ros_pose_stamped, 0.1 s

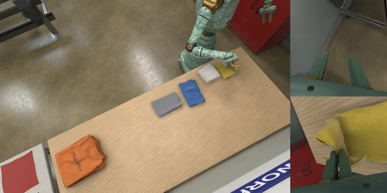R 396 -262 911, 18 51 -84, -28 -79 -54, 5. L 381 302 925, 61 -36 -71, -77 -2 -64, 40. Base. Camera 485 -1249 2189, -31 20 -93, 71 69 -9
right_pose: {position: {x: 0.3963, y: -0.2622, z: 0.9112}, orientation: {x: -0.945, y: 0.165, z: -0.049, w: 0.277}}
right_gripper: {position: 0.0051}
left_pose: {position: {x: 0.3814, y: 0.3024, z: 0.9249}, orientation: {x: -0.616, y: 0.689, z: -0.363, w: 0.115}}
left_gripper: {position: 0.0401}
base: {forward: 0.0000, left: 0.0000, turn_left: 0.000}

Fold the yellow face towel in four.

right_pose: {position: {x: 0.3904, y: -0.2789, z: 0.8988}, orientation: {x: -0.933, y: 0.163, z: -0.056, w: 0.316}}
right_gripper: {position: 0.0044}
left_pose: {position: {x: 0.3814, y: 0.3024, z: 0.9249}, orientation: {x: -0.616, y: 0.689, z: -0.364, w: 0.116}}
